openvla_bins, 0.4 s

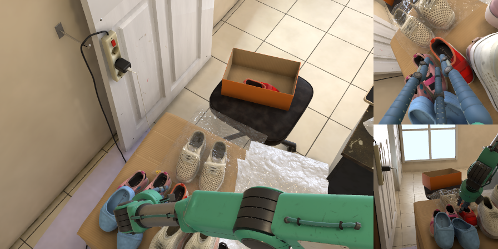R -77 260 1465, 32 -6 95, 85 45 -26, 33. Camera 1479, -1 -51 -86

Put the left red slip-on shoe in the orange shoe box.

134 132 155 128 128 128 66
